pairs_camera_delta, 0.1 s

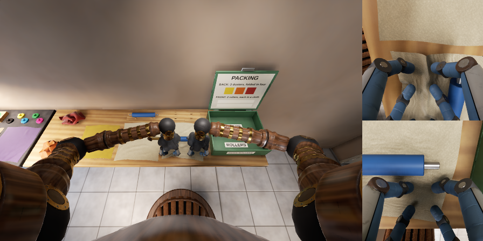R 101 185 905, 0 56 83, 70 59 -40, 56, tips 0 -37 178, 37 0 178, 0 38 178, -37 0 178. L -68 185 907, 0 56 83, -70 -59 39, 51, tips 0 36 177, 35 0 177, 0 -35 177, -35 0 177. Base. Head 0 56. Camera 873, 0 -56 -83

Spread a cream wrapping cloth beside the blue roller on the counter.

R: position x=+0 y=+1 z=+2 rotation rx=+0.0 ry=+0.1 rz=+0.0 grip=-12 thumb thumb_x=+0 thumb_y=+4 thumb_z=-1 index index_x=-8 index_y=+0 index_z=-2 middle middle_x=+0 middle_y=-9 middle_z=-3 ring ring_x=+9 ring_y=+0 ring_z=-3 | L: position x=+0 y=+0 z=+1 rotation rx=-0.1 ry=+0.0 rz=+0.0 grip=-14 thumb thumb_x=+0 thumb_y=-5 thumb_z=-1 index index_x=-7 index_y=+0 index_z=-2 middle middle_x=+0 middle_y=+7 middle_z=-2 ring ring_x=+7 ring_y=+0 ring_z=-2 | base forward=+0 left=+0 turn_left=+0.0
